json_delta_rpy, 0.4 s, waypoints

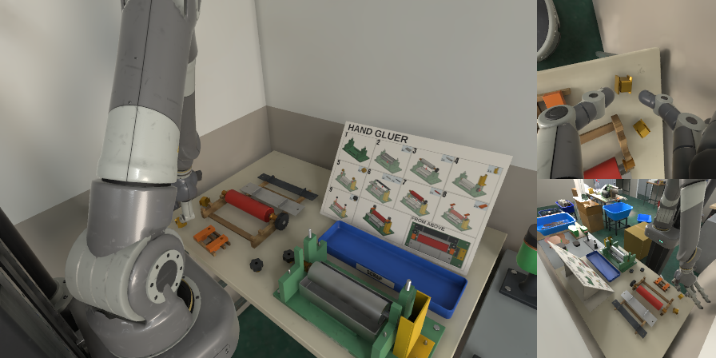R 300 428 921, -8 36 -93, 16 92 35, 33, tips 0 -29 176, 30 125 157, 0 27 178, -30 123 159. Base. Camera 21 -365 1518, 53 64 -55, 72 -68 -10

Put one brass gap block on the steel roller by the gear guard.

{"arm": {"position": {"x": -2.6, "y": 7.0, "z": -35.1}, "rotation": {"roll": 0.0, "pitch": 0.1, "yaw": -0.5}, "grip": 0.23, "thumb": {"thumb_x": 0.0, "thumb_y": -0.2, "thumb_z": -0.1}, "index": {"index_x": 0.0, "index_y": -0.1, "index_z": 0.1}, "middle": {"middle_x": 0.0, "middle_y": 0.5, "middle_z": 0.0}, "ring": {"ring_x": 0.0, "ring_y": 2.3, "ring_z": -1.6}}}
